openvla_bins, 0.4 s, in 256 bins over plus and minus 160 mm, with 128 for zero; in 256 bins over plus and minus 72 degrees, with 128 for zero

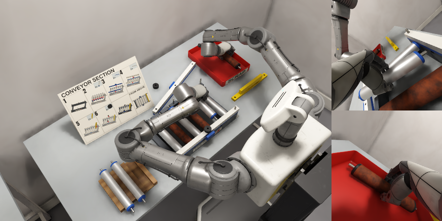R 364 -339 1788, 30 37 88, 74 -67 3, 33, tips 14 25 134, 24 74 135, 6 74 134, -11 74 131. L 174 -48 1512, 2 40 92, -77 59 -24, 33, tips 14 -25 134, 25 -73 135, 7 -74 135, -11 -74 131. Base. Camera 1303, -3 -58 -82

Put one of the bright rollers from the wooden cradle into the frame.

128 128 128 128 128 128 44 127 128 128 128 128 128 128 128 128 128 128 128 128 137 134 128 128 127 44 128 128 128 128 128 128 128 128 128 128 128 128 128 128 128
